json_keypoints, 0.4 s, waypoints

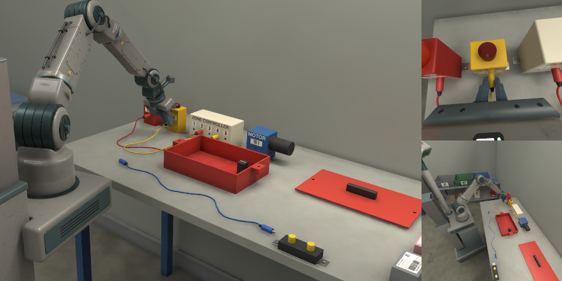R 737 -15 847, 49 -13 -86, -27 -96 0, 14. Base. Camera -874 -803 1470, 87 33 -36, 37 -93 5
{"arm": {"points": [678.6, 0.8, 950.4, 741.6, 0.9, 846.9, 732.5, -31.4, 846.8]}, "base": [0.0, 0.0, 0.000]}

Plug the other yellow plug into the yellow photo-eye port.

{"arm": {"points": [677.1, 0.8, 950.0, 742.6, 8.8, 846.7, 728.9, -39.8, 846.5]}, "base": [-0.1, 0.0, 0.000]}
